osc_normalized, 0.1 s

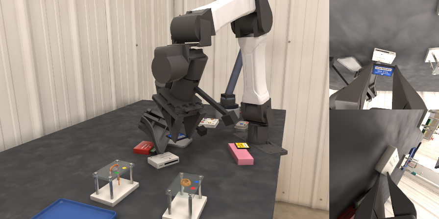R 383 319 19, 56 64 -52, -9 67 74, 12. L 358 420 93, 16 -40 -90, 93 36 0, 42. Camera 568 998 303, -27 -94 -23, -96 28 -2

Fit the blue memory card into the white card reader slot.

[0.000, 0.000, 0.000, 0.000, 0.000, 0.000, 0.68, 0.005, 0.007, -0.013, 0.010, 0.002, -0.003, 0.15]
